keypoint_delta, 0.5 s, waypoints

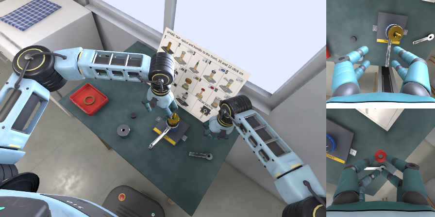R 239 655 254, 0 100 0, 99 0 -14, 20, tips 18 -18 131, 19 18 131, -19 9 128, -19 -9 128. L 14 562 310, 1 100 0, 85 -1 -52, 52, tips 19 34 131, 19 -34 131, -19 -34 131, -19 34 131. Base. Camera 757, 4 87 49, 100 -5 0

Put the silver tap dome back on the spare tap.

R446425515517501501484500497t500506498i500490496m500498499r500501499 L424503490499501581499499415t500501500i500500500m500500500r500500500 B500500500
